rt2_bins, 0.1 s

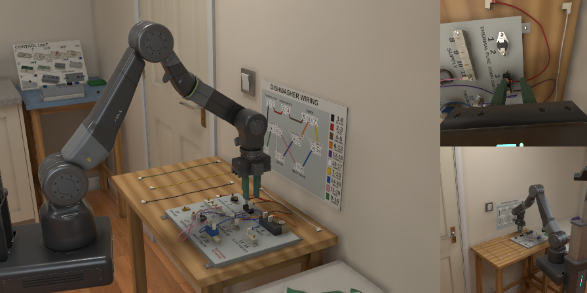R 593 48 65, 0 0 -100, 96 27 0, 26. Base. Camera 215 -1306 723, 19 92 -34, 98 -21 -1

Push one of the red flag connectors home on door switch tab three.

0 128 128 126 128 128 128 195 128 128 128
